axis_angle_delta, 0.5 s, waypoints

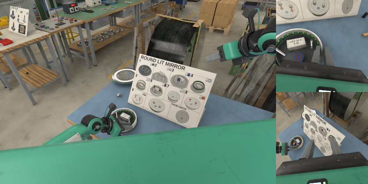R 575 -370 406, 74 20 -64, 26 -97 0, 46. L 610 -40 36, 33 -73 -59, -91 -41 0, 13. Base. Camera 83 -36 686, 77 -8 -63, -12 -99 -2

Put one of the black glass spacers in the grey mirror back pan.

right position: -4.8 3.8 -10.1; rotation: -0.31 0.84 0.45 7.2
left position: -1.4 3.4 7.4; rotation: 0.38 0.43 0.82 1.0
base: 0.0 0.0 0.0
